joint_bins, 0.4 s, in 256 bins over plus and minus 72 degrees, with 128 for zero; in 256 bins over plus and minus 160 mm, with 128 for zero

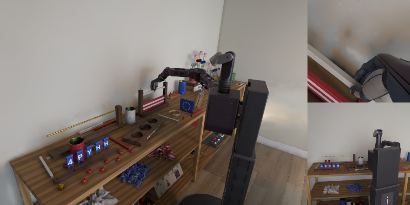R joints 109 55 -112 66 95 -49 26, 631 -372 185, 6 14 -99, 98 -20 3, 8, tips 13 29 104, 18 50 106, 4 49 105, -11 48 102, -23 46 92. Torso joints 632. Base. Camera -12 1081 701, 37 -85 -37, -91 -41 3

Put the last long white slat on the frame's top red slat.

121 129 126 130 125 137 131 0 128 127 128 128 129 128 128 128 128 128 128 128 128 128 128 128 128 128 128
